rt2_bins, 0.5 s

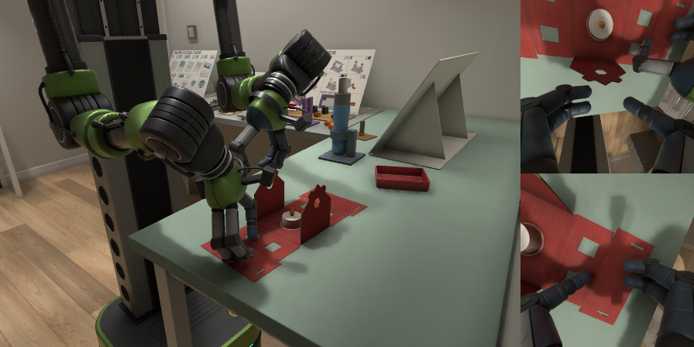R 528 -135 6, 30 10 -95, 48 -87 6, 40, tips 0 -29 129, 12 28 130, -12 28 130. L 442 -29 86, -11 -22 -97, 5 -98 22, 40, tips 0 29 130, 12 -28 131, -12 -28 130. Base. Camera 867 -448 322, -65 66 -37, 72 69 -3

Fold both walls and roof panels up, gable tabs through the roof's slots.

0 128 128 128 128 128 128 168 128 127 127 128 128 128 128 128 128 128 130 130 128 128 123 174 128 128 128 128 128 128 128 128 128 128 128 128
